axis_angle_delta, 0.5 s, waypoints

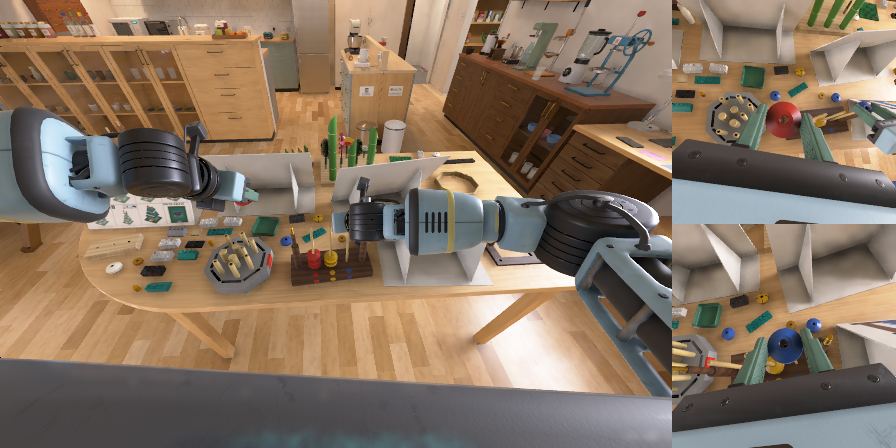R 570 -9 225, 71 15 -69, 20 -98 0, 43. L 497 231 361, 66 -8 -75, -12 -99 0, 43. Base. Head 3 45. Camera 114 5 671, 70 4 -71, 5 -100 0

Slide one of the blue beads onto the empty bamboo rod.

right position: 0.0 -0.1 -11.0; rotation: 0.45 -0.87 0.21 0.2; gripper: 3.3
left position: -0.1 -0.1 0.0; rotation: -0.12 -0.68 -0.72 0.2; gripper: 3.3
base: 0.0 0.0 0.0
head: 0.1 -0.2
